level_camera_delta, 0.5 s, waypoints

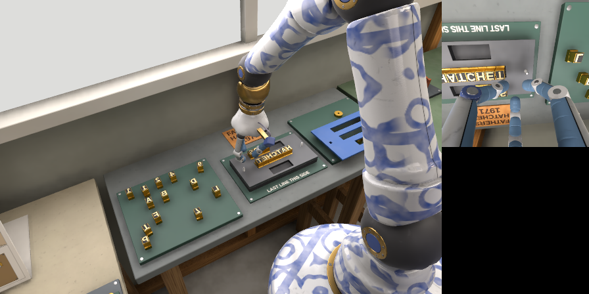R 31 610 603, -7 100 -1, -99 -7 8, 26, tips 0 -21 146, 19 11 146, -18 10 146. Base. Camera 665, -4 69 72, 100 6 0

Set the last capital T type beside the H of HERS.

R410500428499601499500t500500500i499500500m499501500 B500500500
